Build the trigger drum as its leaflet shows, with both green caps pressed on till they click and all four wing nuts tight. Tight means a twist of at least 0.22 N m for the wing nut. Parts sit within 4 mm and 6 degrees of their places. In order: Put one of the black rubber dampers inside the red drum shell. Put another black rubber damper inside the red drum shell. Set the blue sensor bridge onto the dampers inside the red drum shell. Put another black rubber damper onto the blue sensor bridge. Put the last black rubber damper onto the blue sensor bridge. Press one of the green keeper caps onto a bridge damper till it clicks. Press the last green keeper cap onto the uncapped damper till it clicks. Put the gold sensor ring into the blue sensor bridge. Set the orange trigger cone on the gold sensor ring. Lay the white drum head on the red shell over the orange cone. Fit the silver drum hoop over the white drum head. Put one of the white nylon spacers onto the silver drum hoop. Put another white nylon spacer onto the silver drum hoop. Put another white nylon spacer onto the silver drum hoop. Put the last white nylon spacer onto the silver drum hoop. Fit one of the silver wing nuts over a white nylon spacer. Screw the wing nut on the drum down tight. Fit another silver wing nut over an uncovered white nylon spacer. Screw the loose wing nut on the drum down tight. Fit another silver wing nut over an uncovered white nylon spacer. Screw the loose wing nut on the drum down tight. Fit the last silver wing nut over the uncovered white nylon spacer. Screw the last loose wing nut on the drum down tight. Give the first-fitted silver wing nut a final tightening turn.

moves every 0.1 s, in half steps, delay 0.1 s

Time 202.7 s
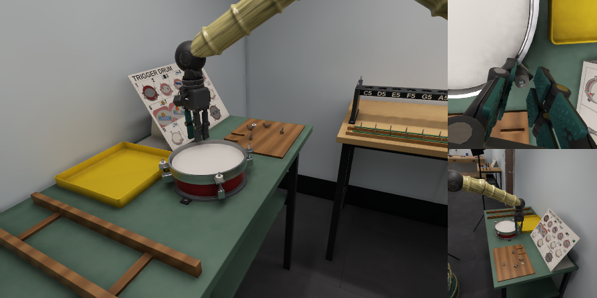C526 R475582449500600500434500575024e580470422

R508464509500498500500
R529462536500494500500
R553474567500490500500
R564486585500488500500
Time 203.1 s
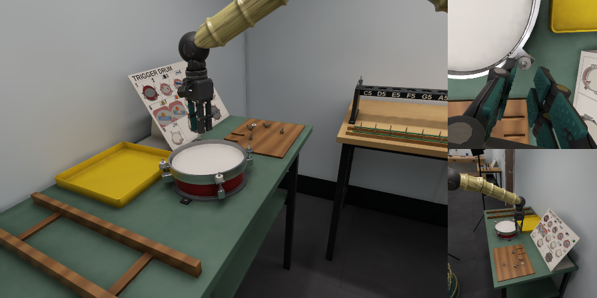C526 R479576455500600500431500573024e583467424

R567496588500486500500
R565498583500486500500
R567498585500488500500
R567498588500488500500
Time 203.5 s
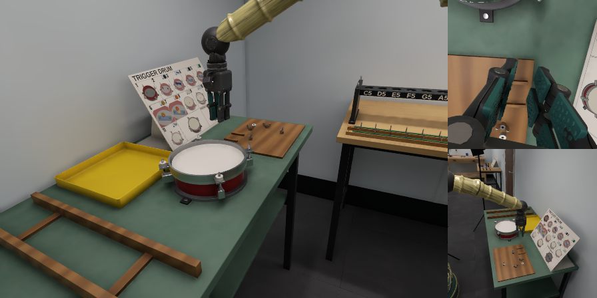C526 R494575473499600500424500565024e595464436

R565498586501488498500
R565500583501488498500
R565500583501488498500
R565502586500486500500e556514554
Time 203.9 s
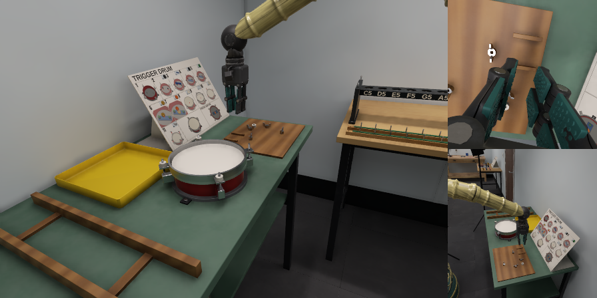C526 R509575492500600500419500558024e607464447

R564508585500488500500e553518552
R557528574500492500500e538524544
R545546558501494498500e525528535
R526554534501496498500e506528524
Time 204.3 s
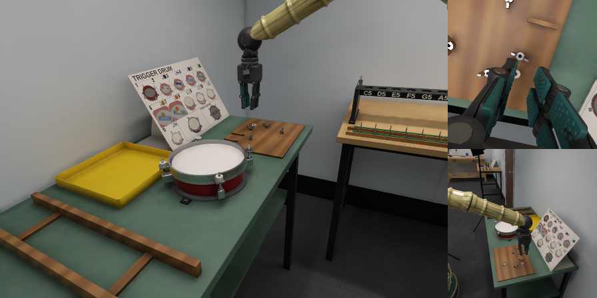C526 R522580509499600500414500552024e618468458

R511550515
R503534503
R500516497
R500506497
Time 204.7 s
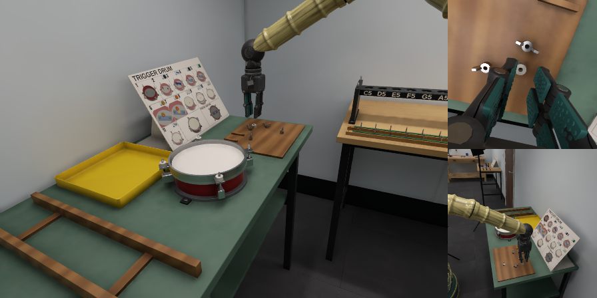C526 R525589513500600500414500550024e618474462

hold
hold
hold
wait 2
R500498497
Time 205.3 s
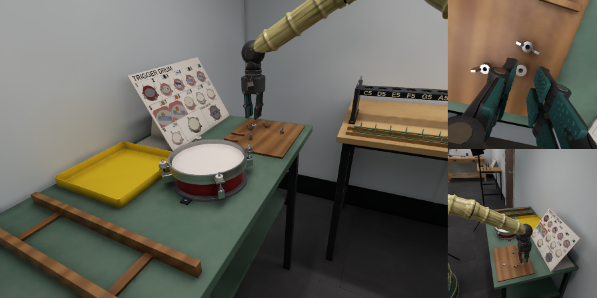C526 R525589513500600500414500550024e618474462

R500496497
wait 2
R498500499
hold
R500506497
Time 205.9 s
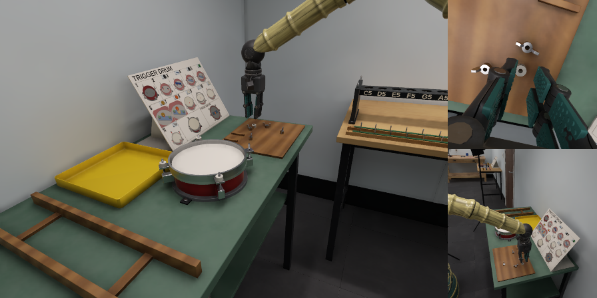C526 R525589513500600500414500550024e618474462

R503518497
R503530497
R501538498
R501536498
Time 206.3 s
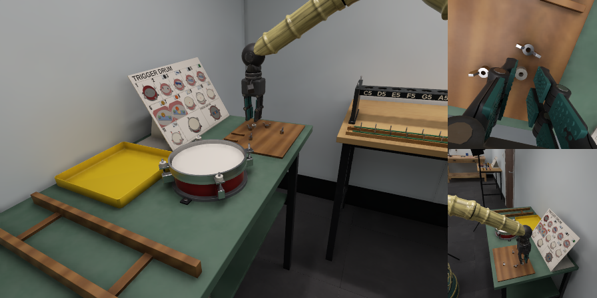C526 R525593512500600500414500550024e617475462

R501526498
R501514498
hold
hold
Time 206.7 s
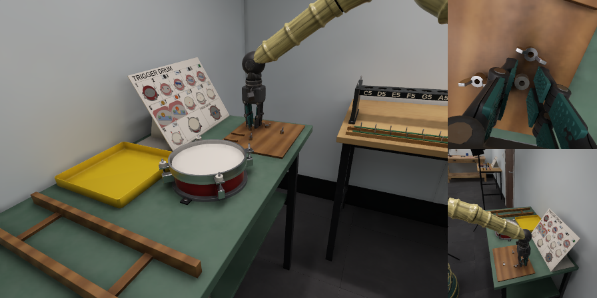C526 R525599512500600500414500550024e616478463

R500498500500500500476
hold
hold
R500498497
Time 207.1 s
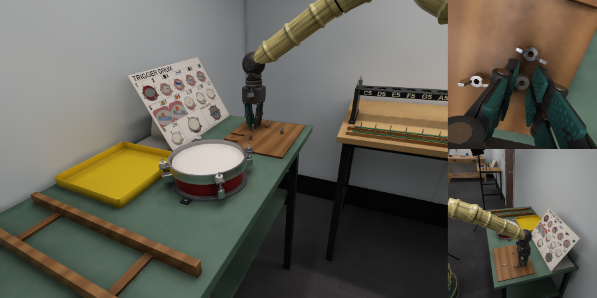C526 R525599512500600500414500550014e616478463

hold
hold
hold
R500480500
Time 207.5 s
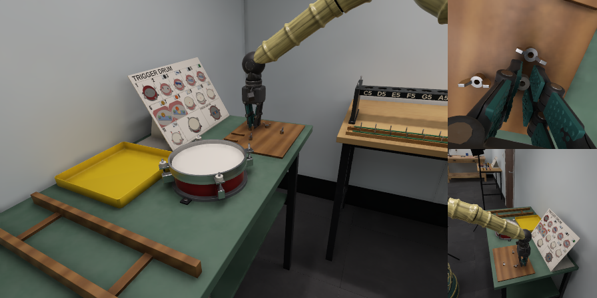C526 R525599512500600500414500550013e616478463

R500456500
R500426497
R501406496
R499396492
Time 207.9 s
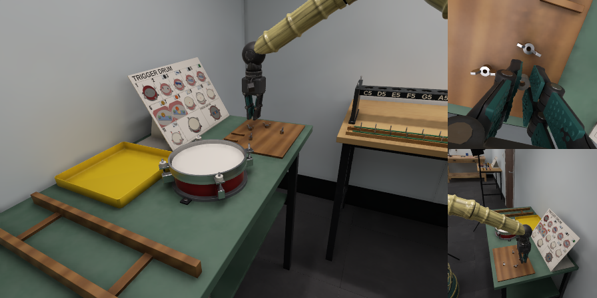C526 R525588512500600500414500550013e618474462

R497400482500498500500
R492420451
R490446420
R488470402
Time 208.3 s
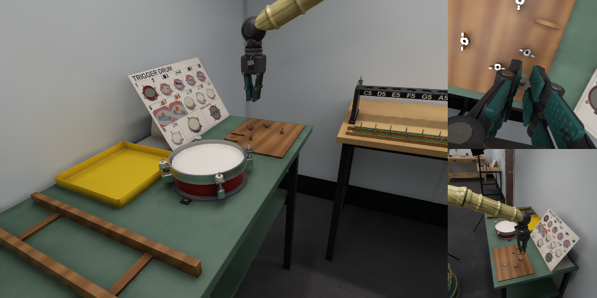C526 R524569505499600500413499550013e623463456

R486488395
R486498395498498499500e493468465
R486500395e492470464
R486500392e487470460
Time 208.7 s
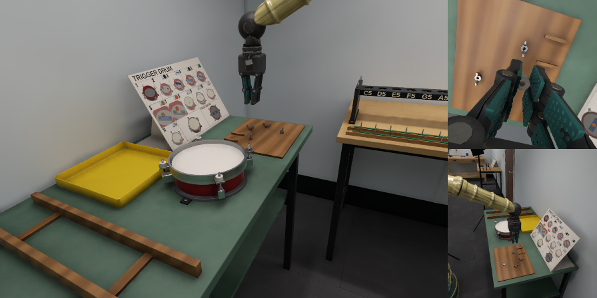C526 R521566483500600500413500549013e622454447

R486500392500498500500e487472457
R484498393
R486498395
R486500395
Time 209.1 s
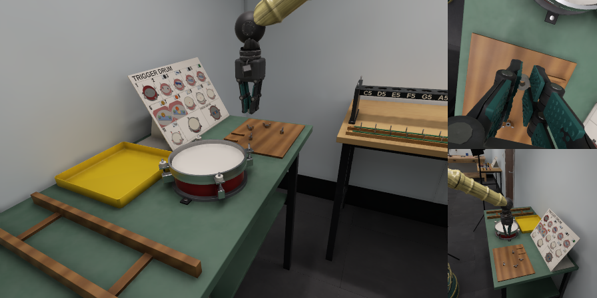C526 R517566459500600501412499548013e619447437

R487500393
R486502395498498499500
R486506400
R490518430
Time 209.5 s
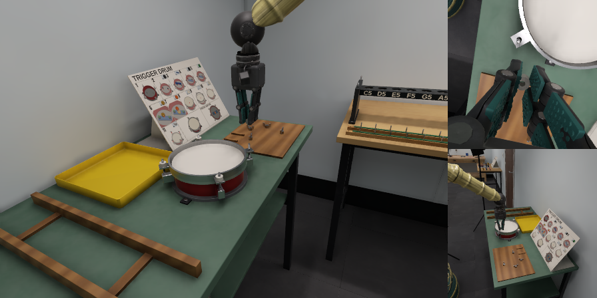C526 R514567436500600501412500548013e614442426

R494526458
R499524483
R500516497
hold
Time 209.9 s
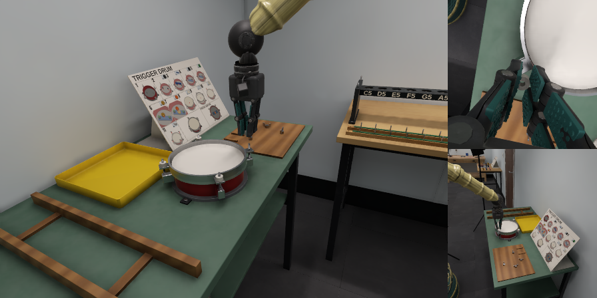C526 R513571428500600500412500548013e610442421

hold
hold
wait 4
R506516500
R508532499
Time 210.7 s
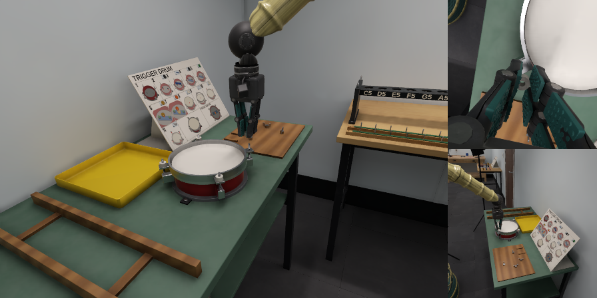C526 R513572428500600500412500547013e610442421

R503530500
R500520500
R500518500
R500520500
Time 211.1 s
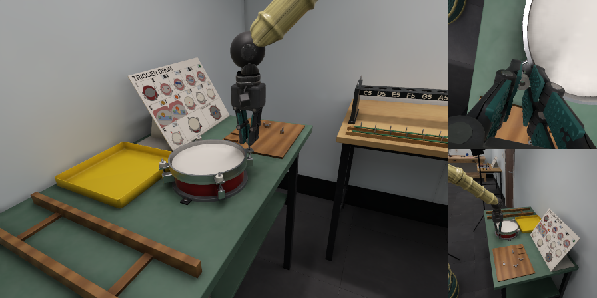C526 R514578428500600500412500547013e608444422

R500512500
hold
R501498498
hold
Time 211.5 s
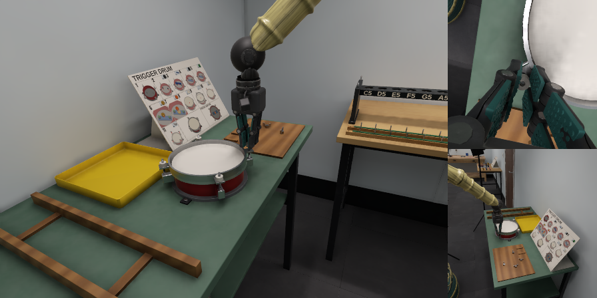C526 R514580428500600500412500547013e606445422

hold
R500508500
R500514500500500500511
R498512499
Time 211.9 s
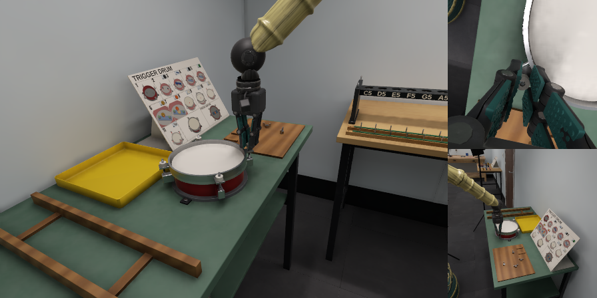C526 R514581428500600500412500547013e606445422

hold
R501502498
hold
hold
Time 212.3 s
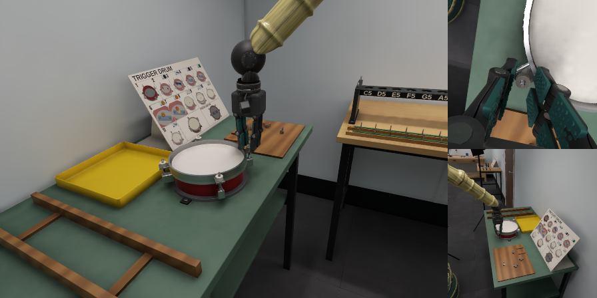C526 R514582428500600500412500547024e605446422

R500484500
R503466508
R521462537
R537472567
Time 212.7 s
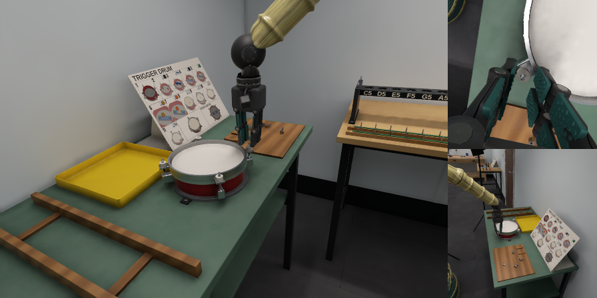C526 R514578430500600500412500547024e607444422

R545486585500498500500
R549496590
R550498589500498500500
R550498589
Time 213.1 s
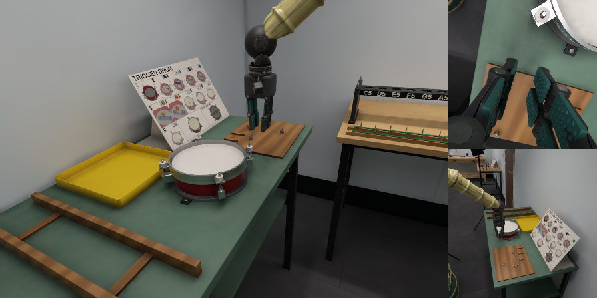C526 R525575448500600500411500547024e618444431

R549500590
R547500589501498498500
R547500589
R547500589
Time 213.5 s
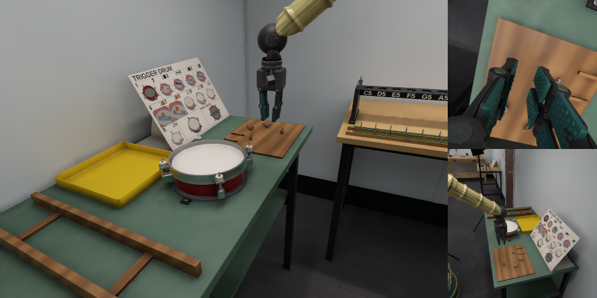C526 R536575468500600500411500545024e629446442

R548506587502498501500
R547516586
R539534571
R528552551
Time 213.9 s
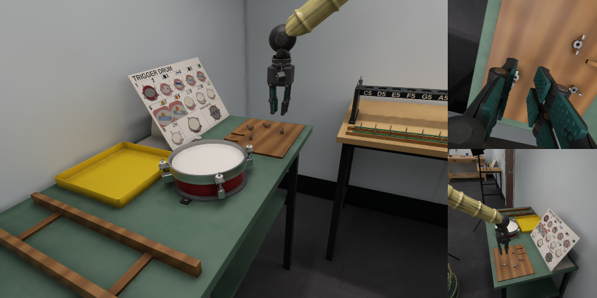C526 R546578487499600500411499545024e639450451

R513554527
R505546510
R500528500
R500516497
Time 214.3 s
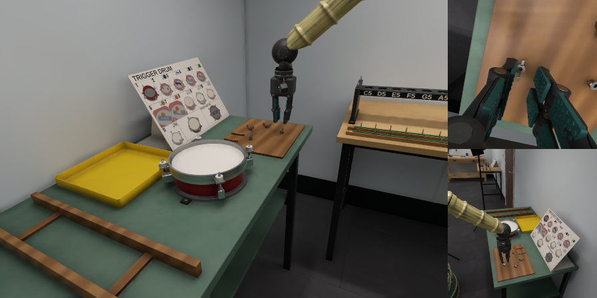C526 R549589492500600500410500545024e638456456

hold
hold
R498498499
hold
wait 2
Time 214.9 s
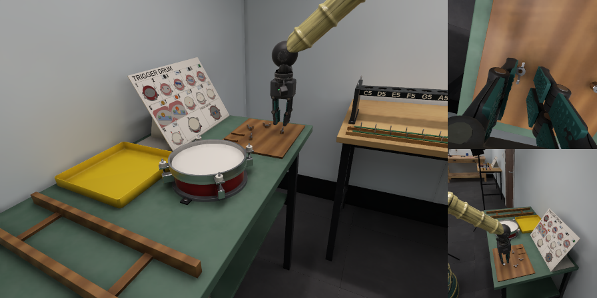C526 R549590492500600500410500545024e637457457

R503512497500498500500
R504526495
R503536497
R500540497
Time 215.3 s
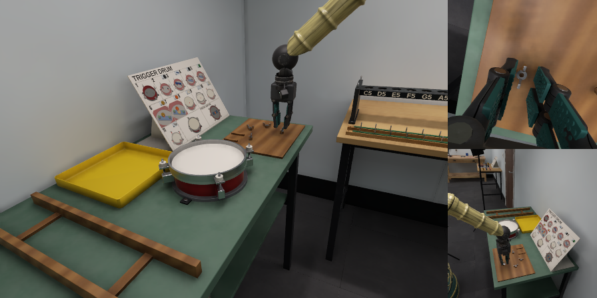C526 R550594492500600500410500544024e636458457

R500532497
R498520499
R501508498
hold
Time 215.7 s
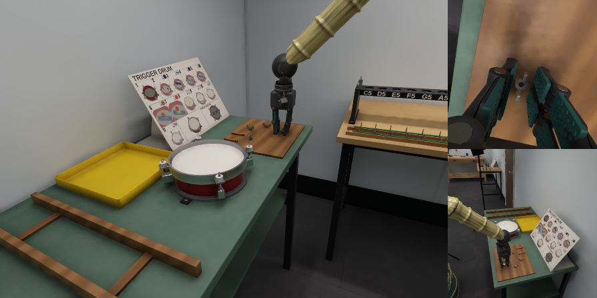C526 R550600492500600500410500544024e633461459

R501500498500500500476
hold
hold
hold
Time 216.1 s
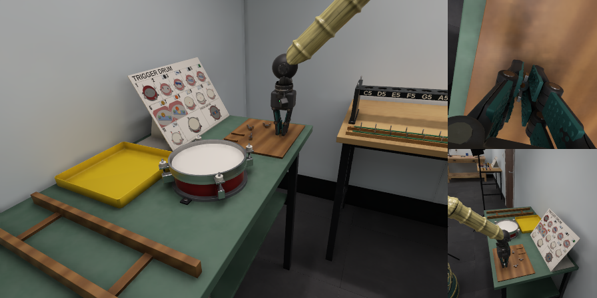C526 R550600492500600500410500544010e633461459

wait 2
R500480500
R500456500e524486497
R500426497
R500406497
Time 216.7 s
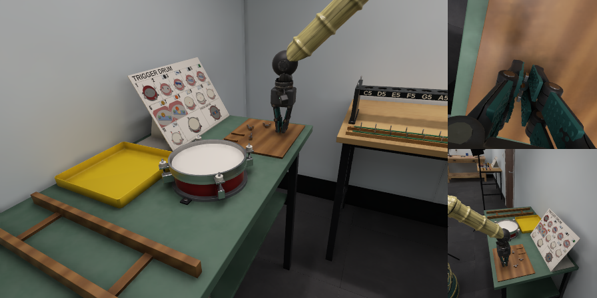C526 R550596492500600500410500544010e636459458

R497396492
R492400482
R476420458
R461446432
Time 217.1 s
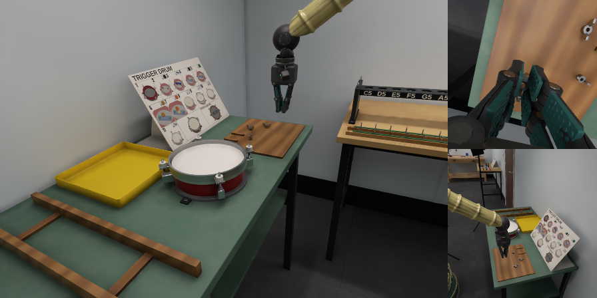C526 R549575490499600500410499544010e643450453

R450472414
R448490407
R447498406
R448498407
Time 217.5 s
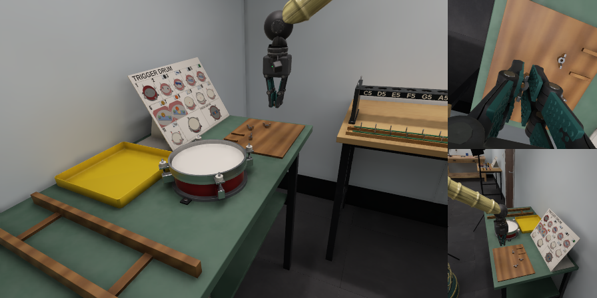C526 R539567473500600501410500544010e637444443

R447498406
R447500406
R448502407
R448500407
